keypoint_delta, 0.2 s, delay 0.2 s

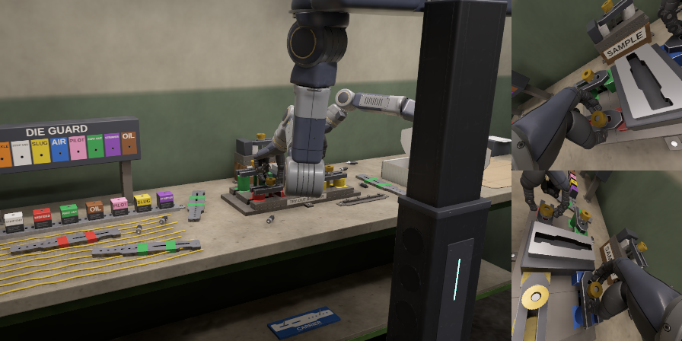R 204 408 1612, 1 100 0, -99 1 11, 37, tips 15 21 124, 24 73 125, 7 73 125, -10 40 66, -21 39 60. L 52 428 1414, 1 100 0, 69 -1 -73, 38, tips 15 -20 124, 24 -73 126, 7 -73 125, -10 -40 66, -22 -39 60. Base. Camera 518, 0 27 96, 100 -1 0

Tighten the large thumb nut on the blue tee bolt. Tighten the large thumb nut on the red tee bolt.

R499500502493501542506500458t500500500i500500500m500500500r500500499l500500500 L500499502520501540475500462t500500500i500500500l501500500 B500500500
